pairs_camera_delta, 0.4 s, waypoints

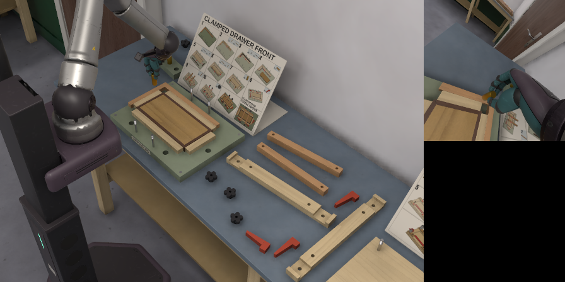R -216 -250 2105, 1 70 71, -51 -61 61, 11, tips 16 33 124, 24 61 125, 6 59 125, -10 43 56, -22 42 51. Base. Camera 1440, 0 -70 -71

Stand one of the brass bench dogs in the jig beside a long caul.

position x=-67 y=+99 z=-103 rotation rx=-0.4 ry=-12.9 rz=-12.5 grip=-11 thumb thumb_x=+1 thumb_y=+18 thumb_z=-7 index index_x=-2 index_y=-9 index_z=-3 middle middle_x=+0 middle_y=-10 middle_z=-4 ring ring_x=+0 ring_y=+1 ring_z=+0 little little_x=+0 little_y=+0 little_z=+0 | base forward=+0 left=+0 turn_left=+0.0
